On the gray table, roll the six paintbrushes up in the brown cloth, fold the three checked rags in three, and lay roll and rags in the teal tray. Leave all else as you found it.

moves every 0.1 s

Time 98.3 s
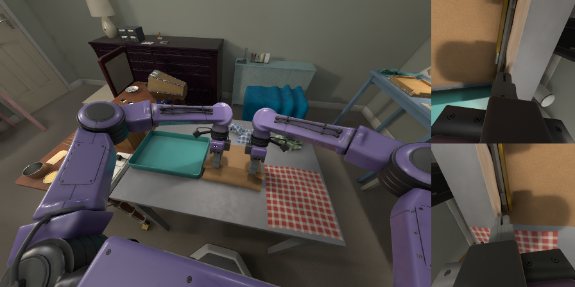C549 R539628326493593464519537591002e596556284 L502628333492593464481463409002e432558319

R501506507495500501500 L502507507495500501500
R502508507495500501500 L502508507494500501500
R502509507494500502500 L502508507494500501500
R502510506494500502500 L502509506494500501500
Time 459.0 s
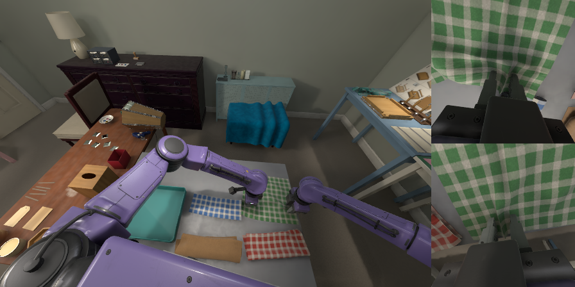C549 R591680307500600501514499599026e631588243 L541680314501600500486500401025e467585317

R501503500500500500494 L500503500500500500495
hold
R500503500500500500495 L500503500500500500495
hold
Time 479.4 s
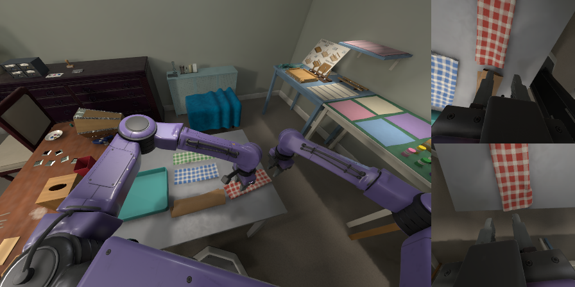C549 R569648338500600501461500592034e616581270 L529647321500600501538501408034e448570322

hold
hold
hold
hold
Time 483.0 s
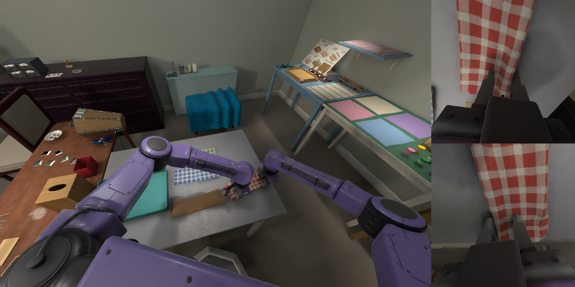C549 R565679339500600500461500592034e608596273 L529679324500600500540500408031e453589319

L500504500
R500503500500499500493 L500504500500500500496
L500503500
L500503499
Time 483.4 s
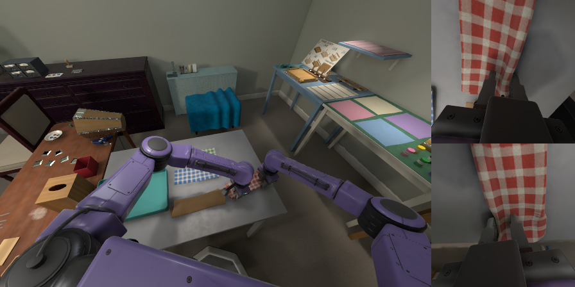C549 R565679340500600501460499592027e608596273 L529680324500600501540501408027e454589320

R500503500499500500500
R500503500499500500496 L500503499499500500495
hold
R501503499
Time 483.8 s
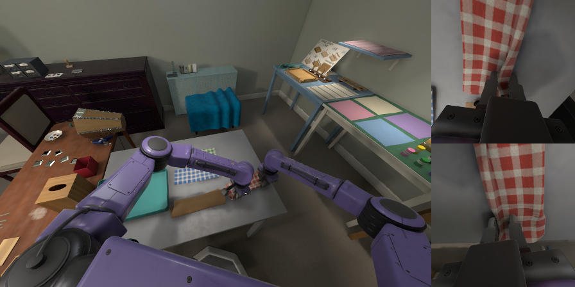C549 R565679340500600501460500592023e608596273 L529680324500600501540501408022e454589319

hold
R501503499499500500495 L500503499499500500495
hold
hold
hold
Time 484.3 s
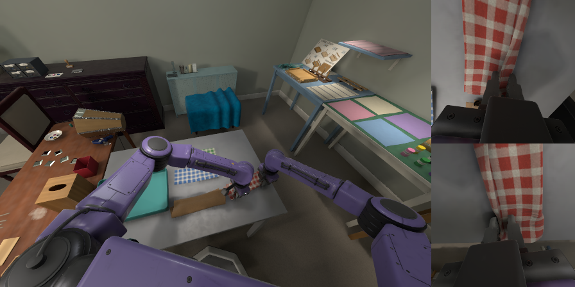C549 R565679340500600500460500592019e608596273 L529680324500600500540501408018e454589319

R501503499500500500494 L500503499499500500495
hold
hold
hold
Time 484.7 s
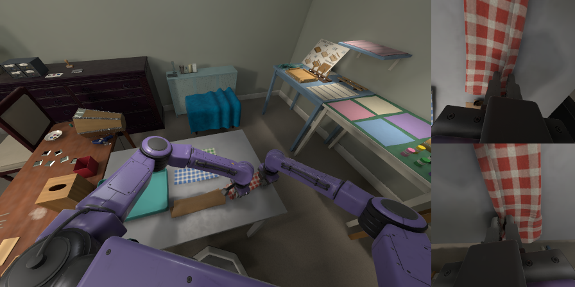C549 R565679340500600501460499592013e608596273 L529679324500600500540500408013e454589319

R500503499499500499496 L500504500500500500496
hold
L499503500
hold
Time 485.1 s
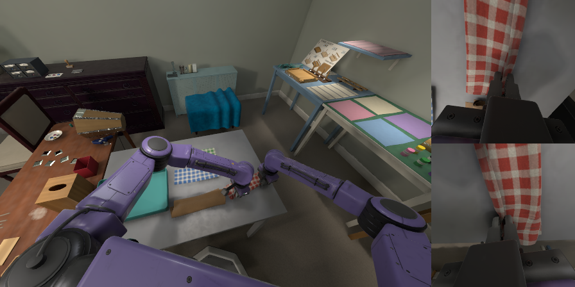C549 R565679340500600501460500592010e608596274 L529680324500600501540500408010e454589320

R501504500499500500497 L500503500499500500497
R501503500
R501503500499500500503
L499504501500500500500
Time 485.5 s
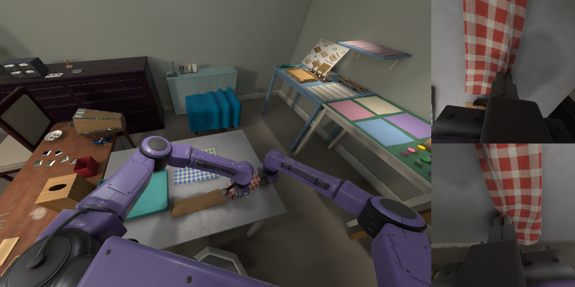C549 R565679340500600500460500592006e608596274 L529679324500600500540500408005e454589320

R501503500500501500495
hold
hold
L499503501
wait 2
L500504501
hold
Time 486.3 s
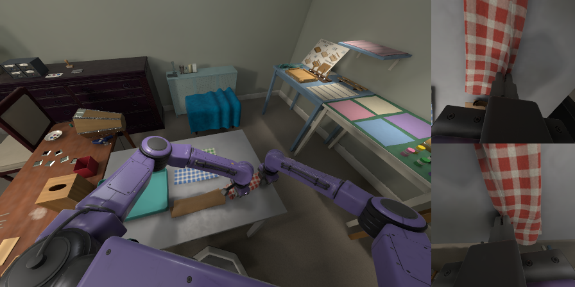C549 R565679340500600500461500592003e608596274 L529679324500600500540500408005e453589320

hold
hold
hold
L499503501
R500504500
hold
R500503500 L499504501
hold
hold
hold
hold
hold
hold
hold
hold
hold
hold
hold
L499503501
hold
L499504501
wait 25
L499503501500500500497
hold
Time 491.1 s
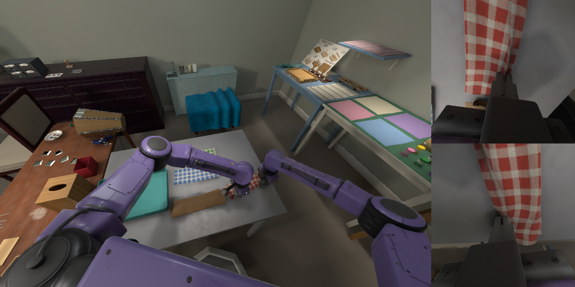C549 R565679340500600501461500592003e608596274 L529679324500600500540500408003e453589320

hold
L500503500
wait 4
R500500501 L499499501
R500496502 L499495502
R499490503 L498490504
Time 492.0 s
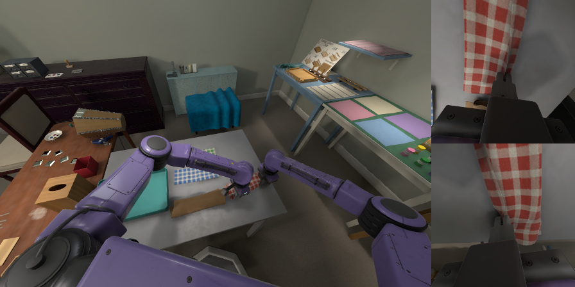C549 R565679339500600500461500592003e608595273 L529679324501600500540500408002e453588320

R498484505 L498484504
R498478505 L498477505
R497473506 L497473506e492487503
R497471507e501490503 L497471507
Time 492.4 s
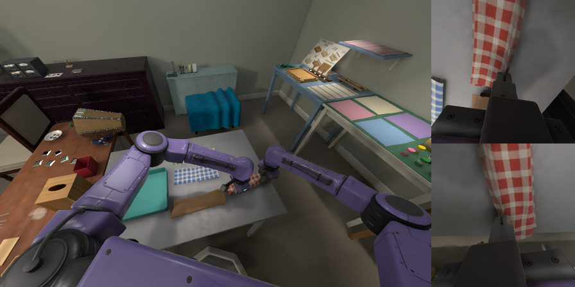C549 R564672341500600500461500592003e608592274 L528672325501600500540500408002e451583321

R496471508 L496471508
R496471508 L496471507
R496470508 L496471508
R496470507 L496471507
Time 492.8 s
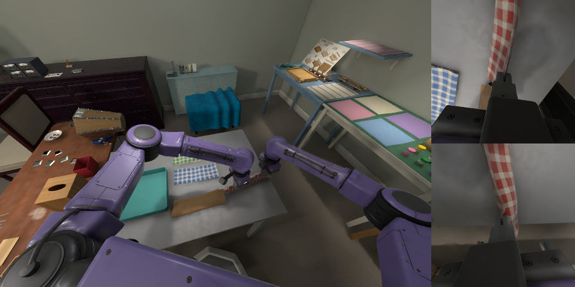C549 R563661344500600500461500592003e608587276 L527661328501600500540500408002e448578321

R496471507 L496471508e493484501
R496471508e496489506 L496471508e493486501
R496472508e497492504 L496471508e494486501
R496475507 L497475507e494487500
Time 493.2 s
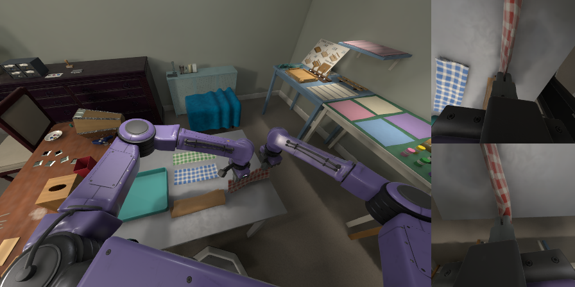C549 R562652347500600500461500592003e607583277 L525652331501600500540500408002e445573322

R497477506 L497477506e496488500
R498483504 L498483504e498493500
R499487503 L498487503e499495500
R499493502 Le500497500
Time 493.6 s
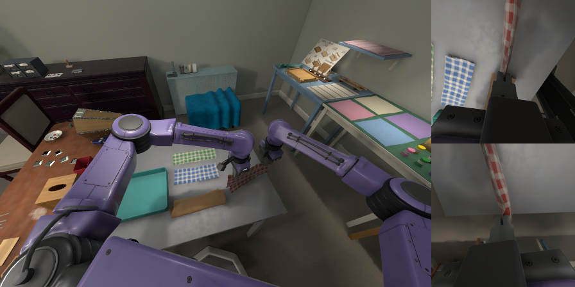C549 R561645348500600500461500592003e607580279 L525644333500600500540500408002e444569322

hold
hold
hold
hold
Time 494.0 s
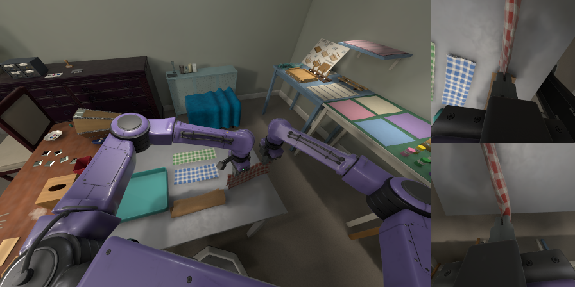C549 R560644349500600500461500592003e606580279 L524644333500600500540500408002e444569322

hold
hold
hold
hold
